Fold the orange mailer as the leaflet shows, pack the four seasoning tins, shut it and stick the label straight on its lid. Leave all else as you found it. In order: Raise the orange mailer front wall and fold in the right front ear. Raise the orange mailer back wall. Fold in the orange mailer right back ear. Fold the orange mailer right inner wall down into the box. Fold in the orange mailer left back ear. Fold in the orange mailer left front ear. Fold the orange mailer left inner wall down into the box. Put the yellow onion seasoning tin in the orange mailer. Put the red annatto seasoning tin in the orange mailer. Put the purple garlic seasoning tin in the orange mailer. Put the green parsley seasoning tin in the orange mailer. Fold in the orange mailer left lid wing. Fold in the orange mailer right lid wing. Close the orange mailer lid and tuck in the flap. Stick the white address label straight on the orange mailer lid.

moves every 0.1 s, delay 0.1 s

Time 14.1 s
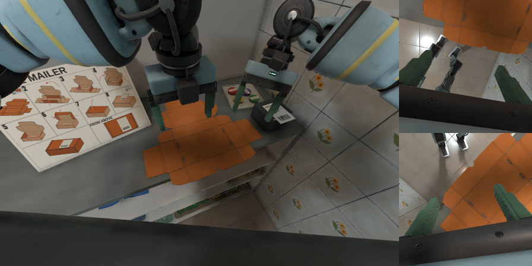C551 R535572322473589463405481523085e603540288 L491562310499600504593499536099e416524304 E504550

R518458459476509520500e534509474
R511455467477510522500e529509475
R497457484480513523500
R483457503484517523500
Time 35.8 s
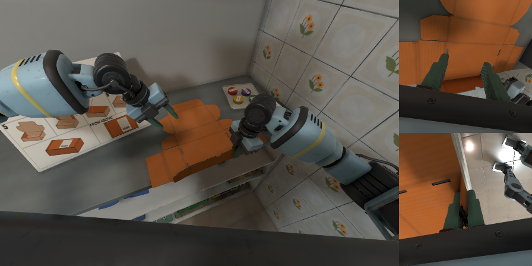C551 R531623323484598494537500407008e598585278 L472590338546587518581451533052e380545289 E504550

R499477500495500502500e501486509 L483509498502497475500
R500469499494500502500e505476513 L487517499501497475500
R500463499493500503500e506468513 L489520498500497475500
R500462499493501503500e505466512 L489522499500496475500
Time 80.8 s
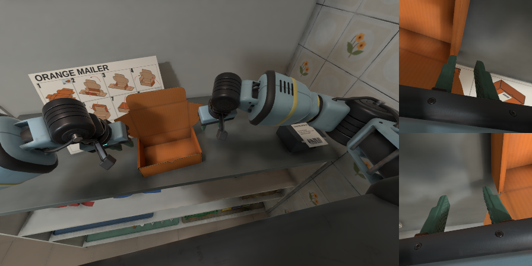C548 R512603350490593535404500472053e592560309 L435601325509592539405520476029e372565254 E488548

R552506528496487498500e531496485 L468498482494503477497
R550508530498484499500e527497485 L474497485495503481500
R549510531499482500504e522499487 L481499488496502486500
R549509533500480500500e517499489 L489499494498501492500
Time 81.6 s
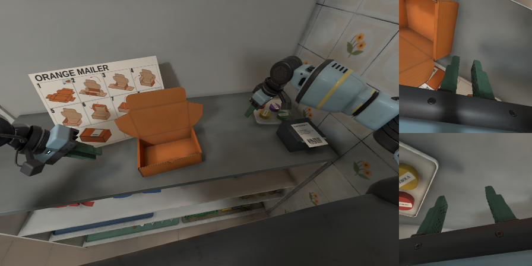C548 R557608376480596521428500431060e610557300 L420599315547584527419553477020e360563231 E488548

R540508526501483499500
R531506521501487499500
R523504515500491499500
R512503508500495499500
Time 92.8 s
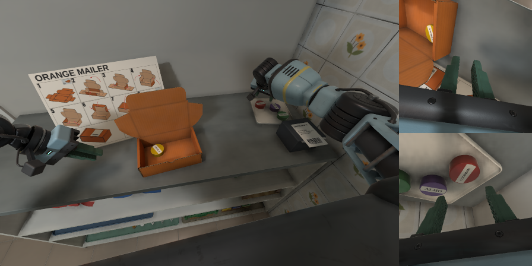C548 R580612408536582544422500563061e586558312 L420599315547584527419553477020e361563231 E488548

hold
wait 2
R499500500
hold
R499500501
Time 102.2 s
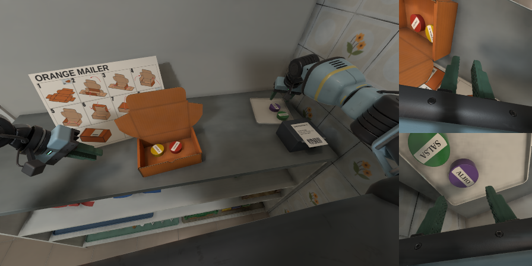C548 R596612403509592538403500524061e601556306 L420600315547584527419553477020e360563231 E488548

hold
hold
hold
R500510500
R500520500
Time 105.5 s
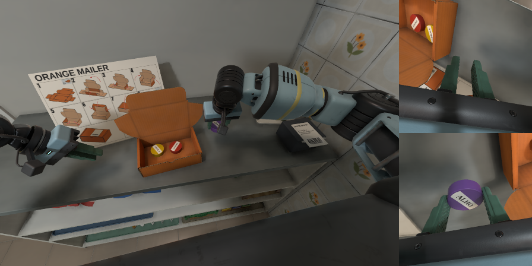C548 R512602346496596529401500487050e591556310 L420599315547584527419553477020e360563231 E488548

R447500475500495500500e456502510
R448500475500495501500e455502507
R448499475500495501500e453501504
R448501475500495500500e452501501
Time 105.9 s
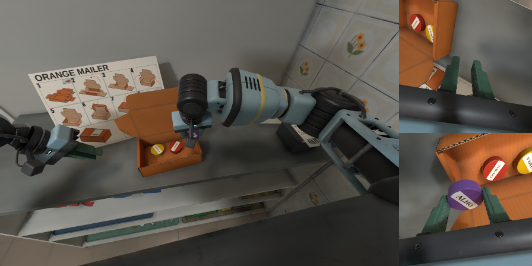C548 R486602334494596529402500479050e566557315 L420599315547584527419553477020e360563231 E488548

R450502476500495500500e453501499
R456503479500496500500e459501497
R471512486
R486518493500498501500
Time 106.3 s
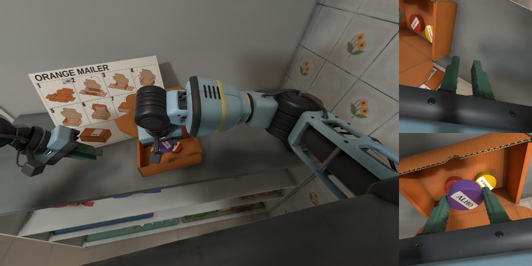C548 R468603325493596528404501473050e551558315 L420599315547584527419553477020e361563231 E488548

R496514497
R499504500
hold
hold
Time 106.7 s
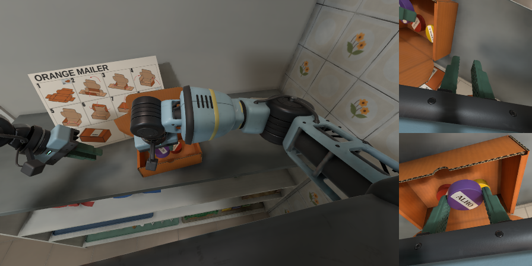C548 R466608324491596528404500472050e548560314 L420599315547584527419553477020e360563231 E488548

hold
hold
R500515500500501500500
R500529500
R500531500
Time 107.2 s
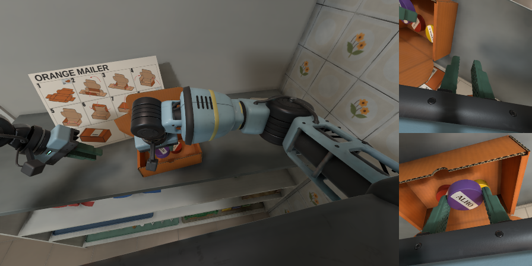C548 R466611325492596528404500473050e548562313 L420599315547584527419553477020e360563231 E488548

R500526500
R500523500
R500518500500500500511e500505498
R500510500
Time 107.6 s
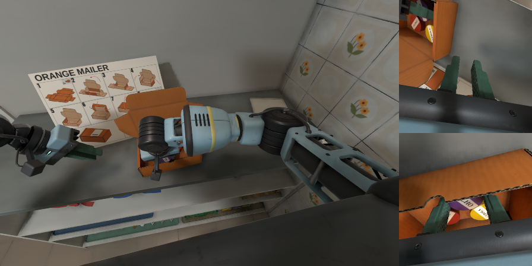C548 R466623325492596528404500473050e548569311 L420599315547584527419553477020e360563231 E488548

hold
R501501500
R501498500
R501482500
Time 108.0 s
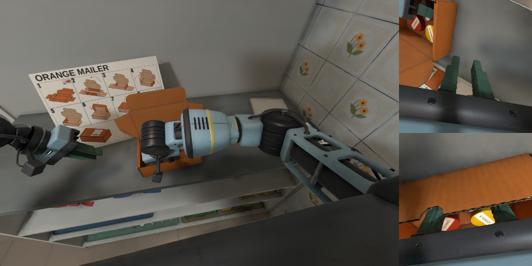C548 R466625325492596528404500473061e548569312 L420599315547584527419553477020e361563231 E488548

R501463500
R505452502500501500500
R514451506500503500500
R532468515500506500500e527482507
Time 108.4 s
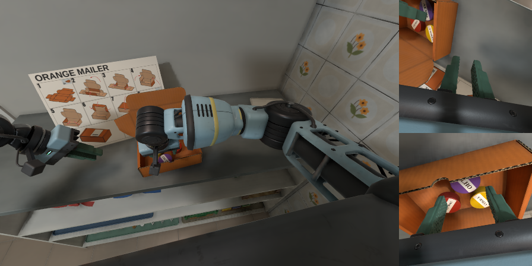C548 R467612325492596528404500473061e549563313 L420599315547584527419553477020e361563231 E488548

R549487524500509499503e543490505
R557497527500510499500e549497502
R557499527500510500500e549499498
R556500527500511500500e548499495
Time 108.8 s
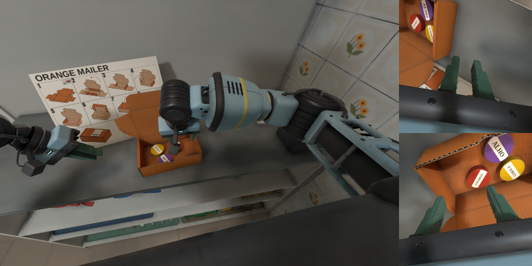C548 R486603334496596529401500485064e565558315 L420599315547584527419553477020e360563231 E488548

R556499526500511500500e546497492
R557500526500511500500e544498490
R557499527500511500500e541497488
R556502526500511500500e538498486
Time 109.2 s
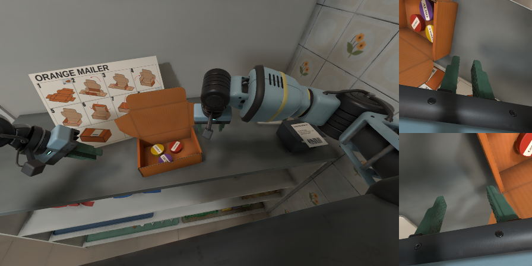C548 R511602346500595530400499502064e587557312 L420599315547584527419553477020e361563231 E488548

R556503526500512500500e533498486
R558506526500514499500e530499485
R556507526500514500500e526499486
R557507526500514500500e523499487
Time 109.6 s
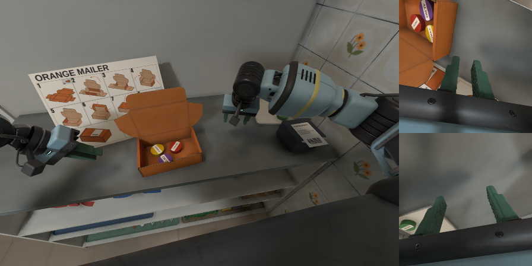C548 R536604357506596529402500520064e602556305 L420599315547584527419553477020e360563231 E488548

R557508525500515500500e519500488
R556506525500515500500e516498489
R556507525500514500497
R557507525500514499497
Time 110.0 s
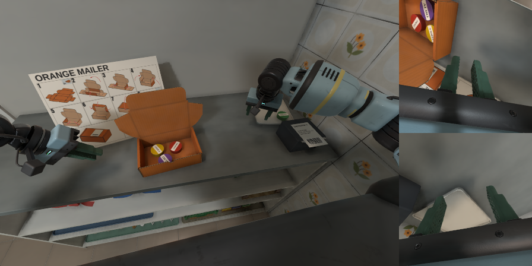C548 R562607369512596526409499542064e610556300 L420599315547584527419553477020e360563231 E488548

R557506526501514499500
R554507524501514500500
R550507522500513500500
R541505519500511500500e495497504
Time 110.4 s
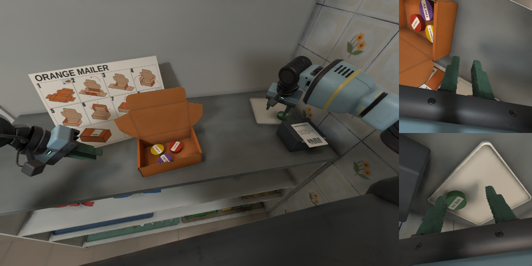C548 R586610380517596523420500560061e613556298 L420599315547584527419553477020e360563231 E488548

R530504514501508500500
R516501508501504499500
hold
hold
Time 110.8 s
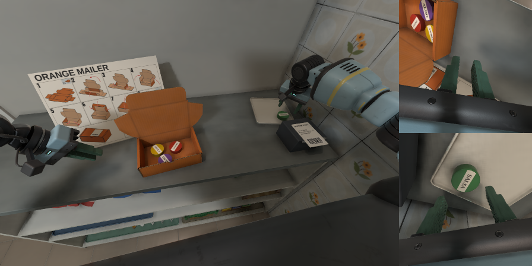C548 R601612386520596521428500570061e611556300 L420599315547584527419553477020e360563231 E488548

R500500500
R500502500
R501511502
R501519503
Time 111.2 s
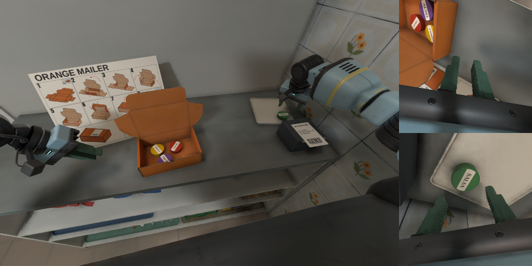C548 R601613386521596521428500570061e610556300 L420599315547584527419553477020e360563231 E488548

R500521503
R500519502
R500517501
R500515500500500500477
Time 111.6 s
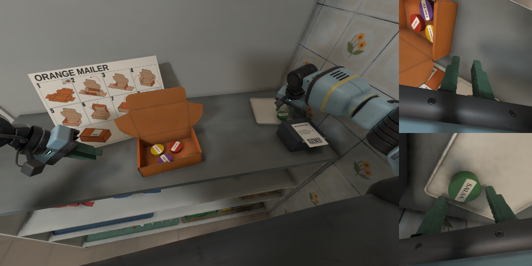C548 R601622387521596521428500570061e608560301 L420599315547584527419553477020e360563231 E488548

R500509500
hold
hold
R500498500
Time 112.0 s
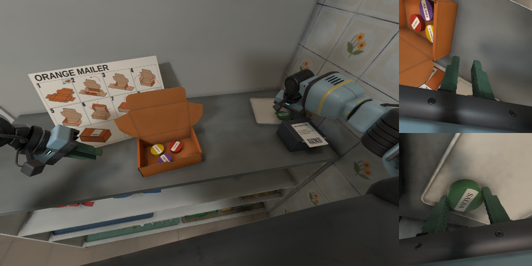C548 R601625387521596521428500570050e607561301 L420599315547584527419553477020e360563231 E488548

R499486499
R496473498500499500500
R481471491500495500500
R463477483500491500500e511490494
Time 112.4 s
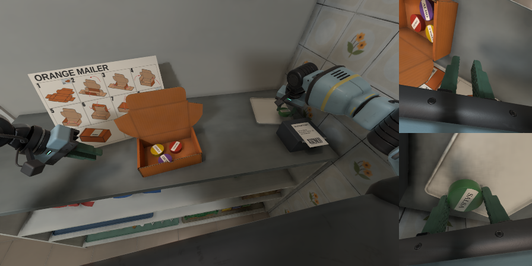C548 R599617386520596522427500569050e609559300 L420599315547584527419553477020e360563231 E488548

R453483479500488500500e508492495
R448489477499487500500e503497497
R446492475499486500500e499500501
R444493475499486500500e496500503
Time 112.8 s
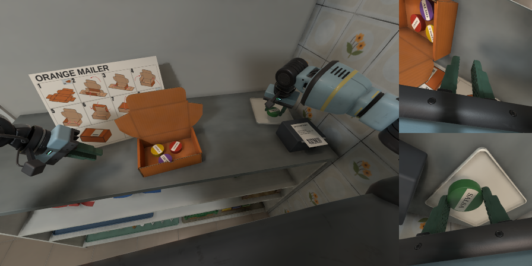C548 R575610375516595526414500552050e612556299 L420600315547584527419553477020e360563231 E488548

R445492475500486501500e492500506
R445492475500486501500e489500508
R446493475499487500500e485500510
R445492475499486500500
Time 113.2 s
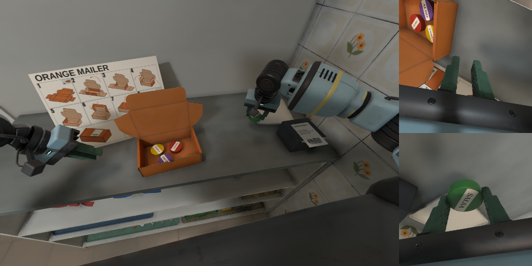C548 R554607366510595528406500535050e609556301 L420599315547584527419553477020e360563231 E488548

R445492476500486500500
R446493475500486500500
R446493474500486500500e472499514
R447495474500487500500e470498514
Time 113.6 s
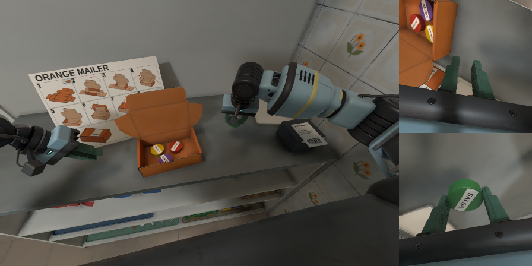C548 R530603355504595530401500514050e600557306 L420600315547584527419553477020e360563231 E488548

R447497473499487500500e467501513
R447499471499486500500e465503511
R448500470500486500500e464502510
R448501470500486500500e462502508
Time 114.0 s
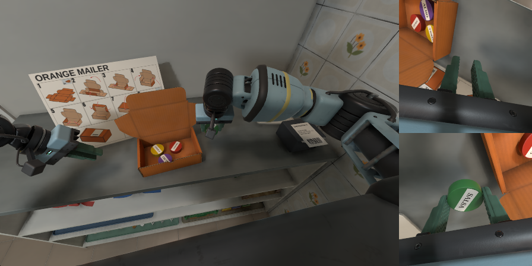C548 R506602342498596529400500494050e585557312 L420599316547584527419553477020e361563231 E488548

R450501471500486500500e461502506
R455502475500488501500e465502504
R471513483500492500500
R485519492500496500500
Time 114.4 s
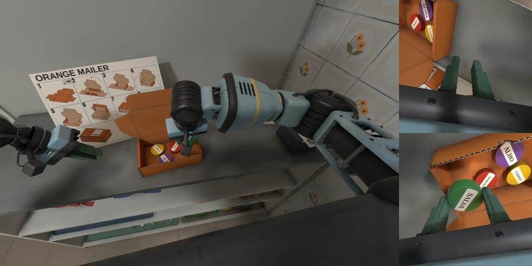C548 R486604330493596529403500475050e569558315 L420600315547584527419553477020e361563231 E488548

R495513497
R499505499
hold
hold
R501515500
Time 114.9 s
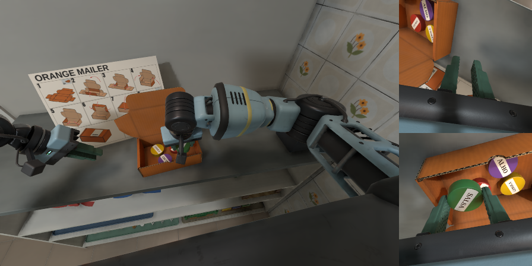C548 R483608329492596528404500473050e565561315 L420599315547584527419553477020e360563231 E488548

R501529501 L500500502499499498490
R501531501 L502497511493495492500
R500525500 L505492521486490486481
R500522500 L505492528483489483500
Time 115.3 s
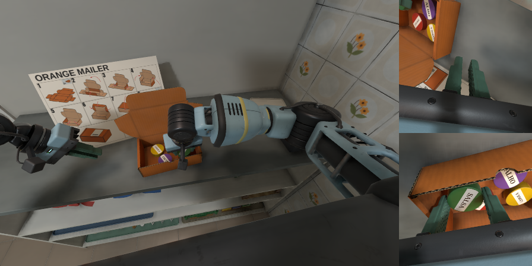C548 R484618329492596528404500473050e565566314 L420599317551582525422556472010e361563233 E488548

R500518500500500500511 L504493531484491482500
R500510500 L502497533487496485500
L500501533490501489500
R500499500e501496501 L499502533491503491500
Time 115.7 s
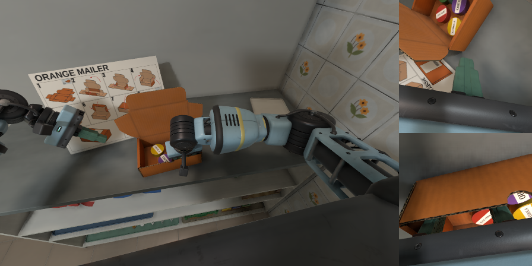C548 R484625329492596528404500473061e565570312 L422596331568572513442564449000e369567248 E488548

R500490500e501491503 L499503530493503492500
R500479500 L499503525495503493500
R500469500 L499503517496503495500
R500459500 L499501508
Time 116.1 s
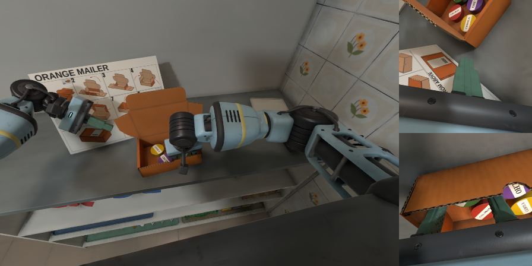C548 R484621329492596528404500473061e566567313 L421597343577563501448565444000e383567265 E488548

R506461502505500502488
R515472507513500504500
R522486512519500505485 L500500500
R525497514521500506500e533499495
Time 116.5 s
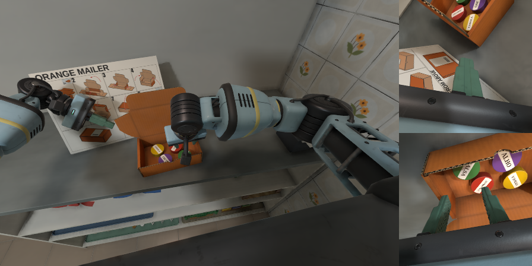C548 R487605331489592537404500473049e570560315 L421597346578562499448565444000e386566269 E488548

R521505513519500505490e528503494
R512513512513500503500
R505514509507500502500
R502507505
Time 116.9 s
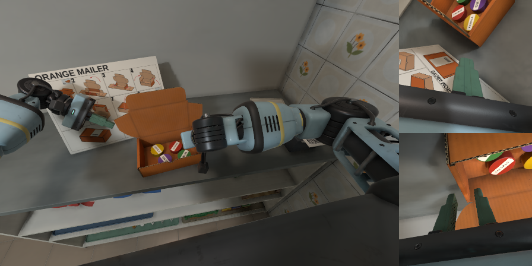C548 R495607336483578560404500473028e581562312 L421597346578562500448565444000e386566269 E488548

hold
hold
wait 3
L501500499
hold
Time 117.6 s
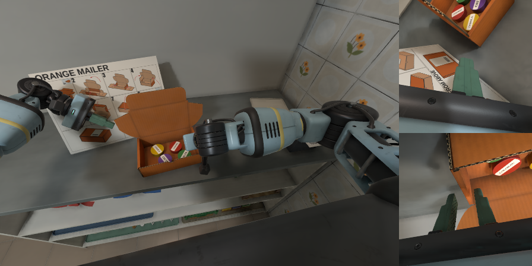C548 R496609338483576562404500473028e582563312 L421597346578562499448565444000e386566269 E488548

hold
hold
R499508504
R498516507 L501500500
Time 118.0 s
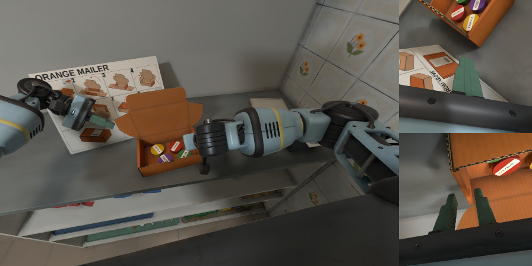C548 R496609338482576562404500473028e582563312 L421597346578562500448565444000e386566269 E488548

R497519508 L509500499
R497518509500500500497 L517499498
R497518508 L521498498500499501500
R498515507500500500475e497504499 L520498498
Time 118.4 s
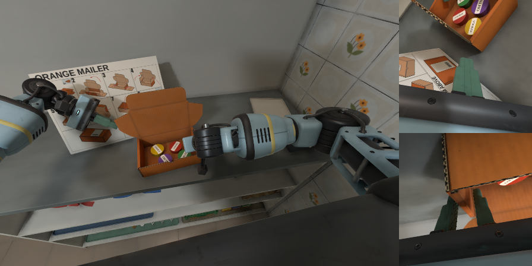C548 R494618342483577562404500473025e581568311 L428596345578563500448564444000e385567268 E488548

R499509504e498500500 L512499499
hold
L500501500
L501501499
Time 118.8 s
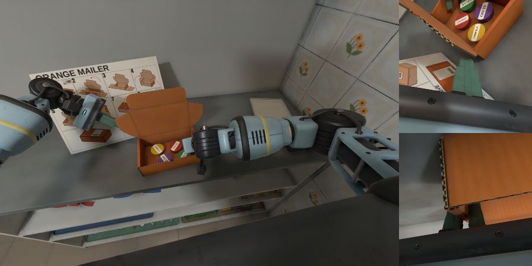C548 R494620343483577562404500473009e580568311 L431596345578563500448564444000e385568268 E488548

L504500491502501500500
L506499482503502500500
L505500481505502500500
L505502484507501501500
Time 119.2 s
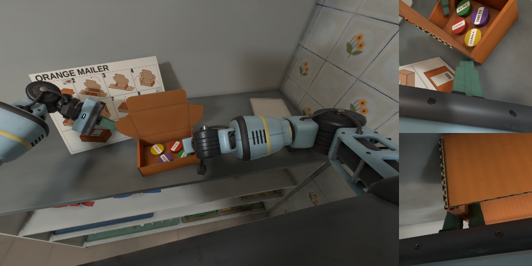C548 R494620343482577562404500472009e580568311 L433597339577563501447566447000e382570264 E488548

L506503485510500501500
L508505485512500502500
L512506485514499503500
L516505487516499504500
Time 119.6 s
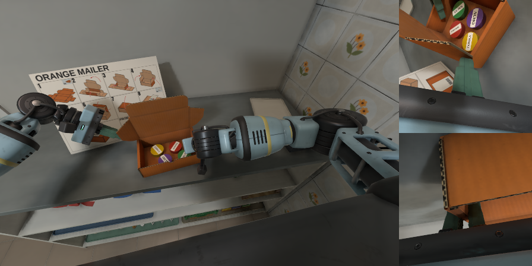C548 R494620343481577562404500471009e581568311 L436599332575564514445573460000e373574251 E488548

L519503491516500505500
L521501496515501504500
L522499502513501504500e499500499
L522497507512500504500
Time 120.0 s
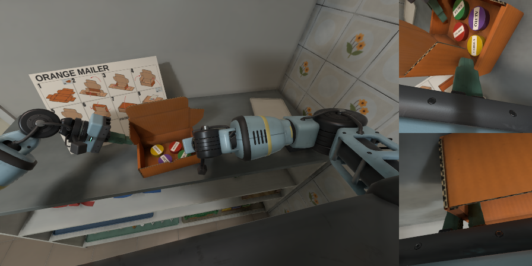C548 R494620343481577562404500471009e581568311 L444599330571564528440577476000e371575246 E488548

L519495511509498503500
L517495514505497501500
L513495519505494501500
L510495523507492502500
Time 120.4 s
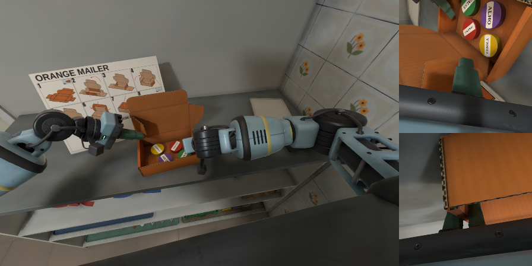C548 R494620343482577562404500473009e581568311 L451597335567563538438577482000e372575249 E488548

L507496524506493502500
L504498523504495501500
L502499515
L500500502
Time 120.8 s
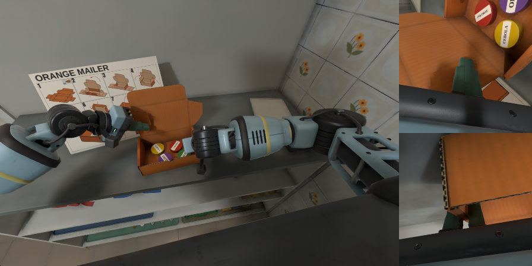C548 R494620343483577562404500474009e580568311 L453596344562561549438576483000e376575253 E488548

L492501481498502499500
L483502465495505498500
L471502469493503497500
L464502481493500498510
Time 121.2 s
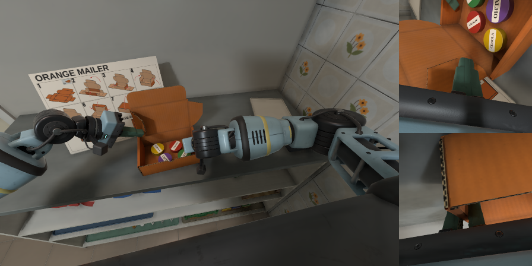C548 R494620343483577562404500474009e580568311 L448596334565562543439577482000e372575248 E488548

L476504485496498508509
R499502500500499500519 L492505485501497518514
L499504484503497523500
R500501500500500501515 L499504484503496524515
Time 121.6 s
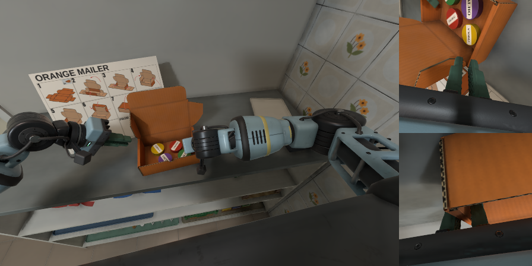C548 R494621343483577562404500473022e580568311 L440598327552573544428565477017e366570241 E488548

L498503484504496523500
R500497499500500500500 L500503485504497523504
R502485493 L502505491504497523500
R504471488499500500496 L505508498505497524500
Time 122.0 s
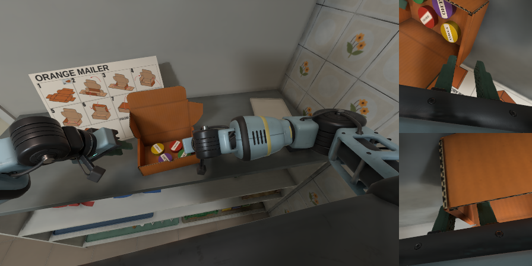C548 R494619342483577562404500473030e581568311 L440599320521583551411538476030e367567245 E488548

R509466491493498504500 L510511505506497524500
R514470497486496508494e532480496 L512513510506497522500
R517480505481494511500e538483491 L511517512505498518500
R517489511478493513494e537490487 L507521513504499514497
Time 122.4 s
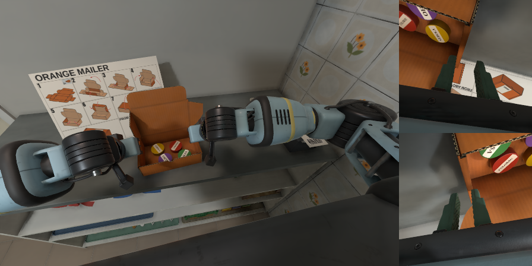C548 R498606339474583550405488470020e588561310 L443604323491580559404508473030e377570258 E488548

R517492514477493513500 L502523512502500508500
R517492514477493514495 L498524510
R517491513478493514500 L497522509
R517490514478493514493 L498520507
